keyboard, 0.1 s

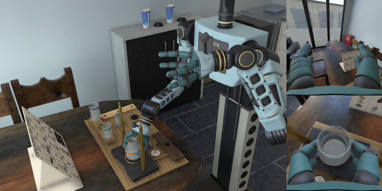R -100 905 1013, -44 73 -53, -77 0 64, 65, tips 19 -41 131, 19 41 131, -19 41 131, -19 -41 131. L 49 347 722, -99 7 -11, -11 -2 99, 112, tips 19 66 131, 19 -66 131, -19 -66 131, -19 66 131. Base. Camera 992, -3 51 86, 100 6 0

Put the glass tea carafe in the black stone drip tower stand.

R> a1 f2 x15
